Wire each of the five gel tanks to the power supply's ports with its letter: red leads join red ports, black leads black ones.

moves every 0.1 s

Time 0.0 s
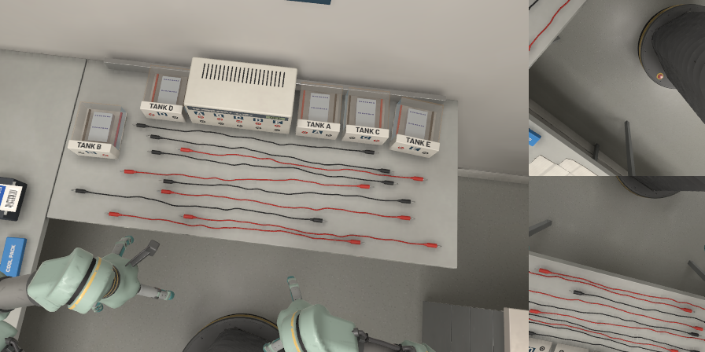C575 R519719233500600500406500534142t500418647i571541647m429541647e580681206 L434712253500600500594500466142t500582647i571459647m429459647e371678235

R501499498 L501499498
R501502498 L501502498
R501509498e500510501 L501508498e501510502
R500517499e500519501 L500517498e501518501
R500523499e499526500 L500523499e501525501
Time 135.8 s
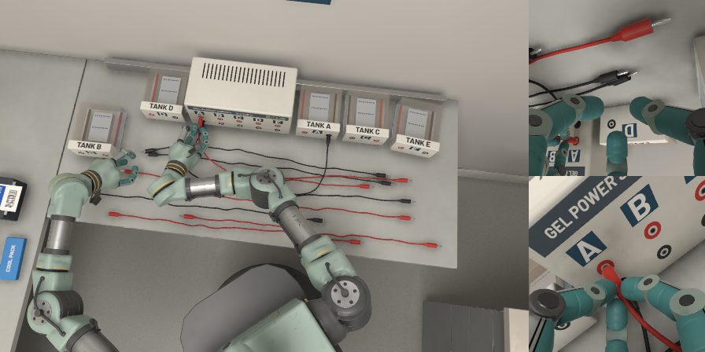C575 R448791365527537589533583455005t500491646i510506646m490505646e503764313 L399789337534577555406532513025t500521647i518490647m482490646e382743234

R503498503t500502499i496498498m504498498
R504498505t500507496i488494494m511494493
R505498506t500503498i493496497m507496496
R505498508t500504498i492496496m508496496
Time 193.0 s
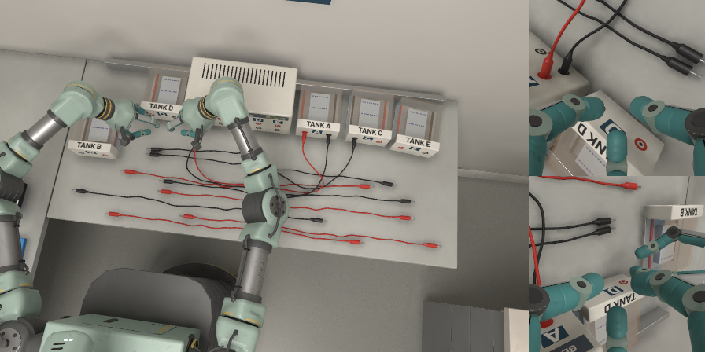C575 R439766357437577499437449559026t500480647i519511647m482510646e501740294 L414780363550586505446536424025t500521647i517490647m482490647e341733304

R467553493486517505500 L471500470496520511500
R466554493486517504500 L471512470496521511500
R467555493486517504500 L475524474496521511500
R468555494486517504500 L481533478496520510500
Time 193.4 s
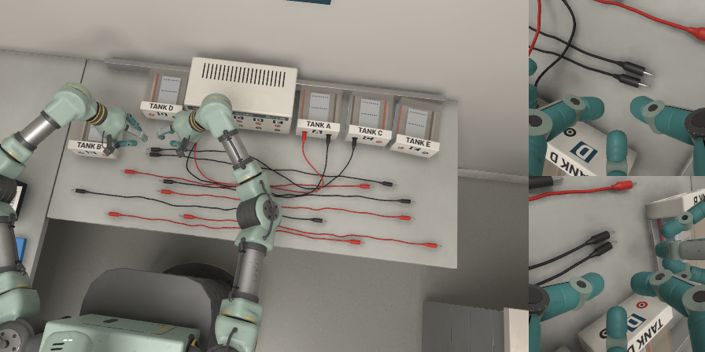C575 R429783355433574499451457576026t500480647i519511647m482510646e497752292 L405784354540591492428526436025t500521647i517490647m482490647e338731303

R471553494487515504500 L488538484496518510500
R477547495489513504500 L495537489497515508500
R484533496493509503500 L499527493498511506500
R492518497
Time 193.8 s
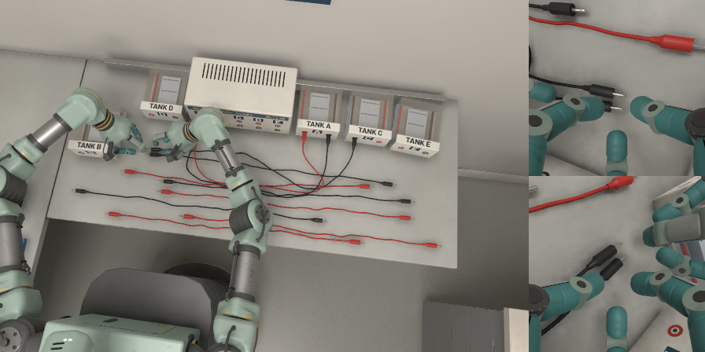C575 R422797354431572500463465586026t500480647i519511647m482510646e492761290 L403795351531594483417518447025t500521647i517490647m482490647e341736304

hold
hold
hold
hold
R496504499 L504507496
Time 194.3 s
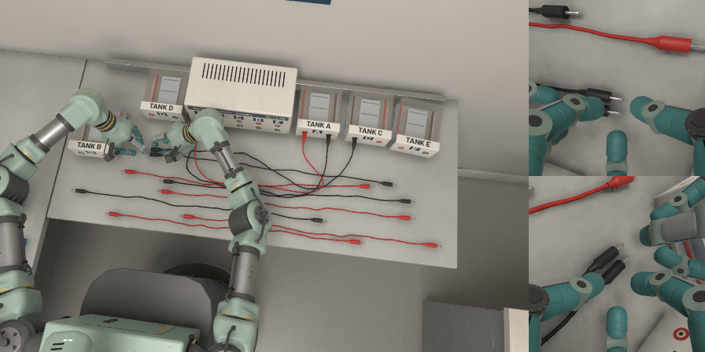C575 R421798354430572500464465586026t500480647i519511647m482510646e491762290 L402796351530594483416517449025t500521647i517490647m482490647e342737304

R492510498 L508515494
R489513498500501499500 L510519493
R489513498 L509518493
R491511498 L506514495
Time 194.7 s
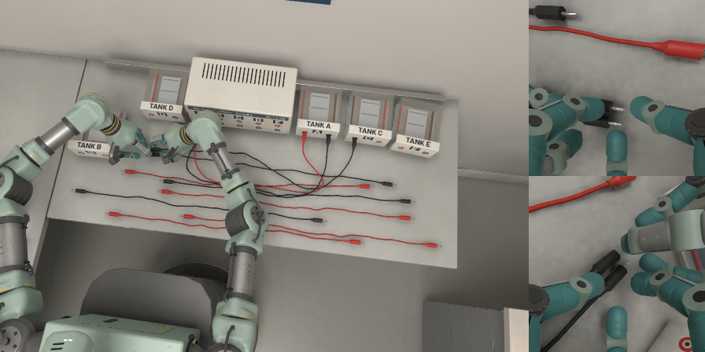C575 R419801354431572500464465587026t500480647i519511647m482510646e489763289 L404800350530594483416517449025t500521647i517490647m482490647e343740304

R492509498 L504511496
R493507498 L502509498
R495506498t500505500i496497500m503498500 L501507499
R497505498i495497500m504498500 L501504499
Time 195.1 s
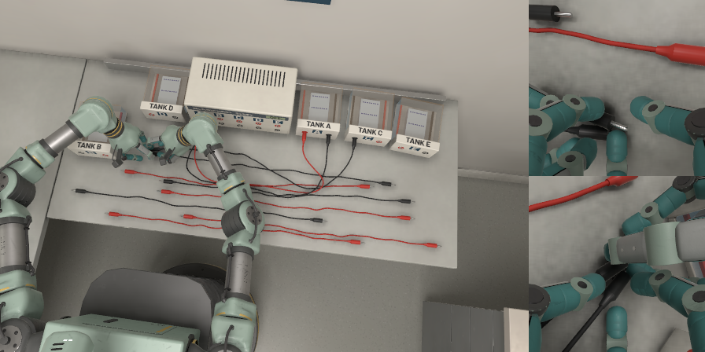C575 R416804354431572501464465587023t500482646i518510647m483510646e486764289 L405805349530594483416517449025t500521647i517490647m482490647e344742304

R498504498t500498500i495497499m504498500
R499504498i495497499m504498500
R500504499i495497500m504498500
Rm504497500
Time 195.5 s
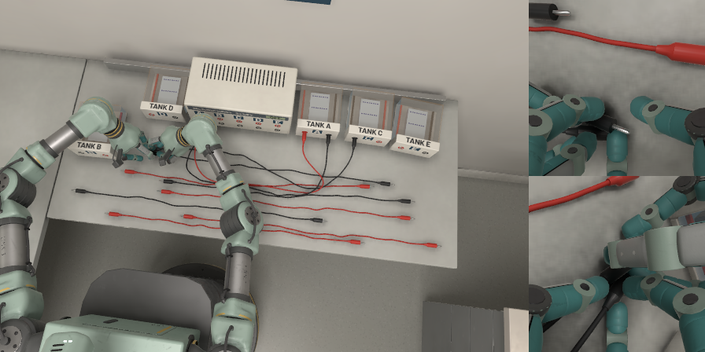C575 R415805354431572501464465587015t500484645i512507646m487508647e485764289 L405805349530594483416517449025t500521647i517490647m483490646e344742304

R501503498500500500500t500496502i496498500m499500500
Ri495497500
Rt500498501i496498498m504497498
Rt500501500i493496495m509495496
